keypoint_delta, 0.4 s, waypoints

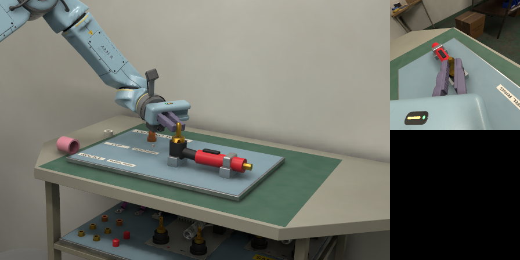R -33 346 1209, 54 18 -83, -84 0 -55, 11. Camera 443, 1 28 96, 100 -4 0

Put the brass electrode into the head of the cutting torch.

R499500500511499506491500493
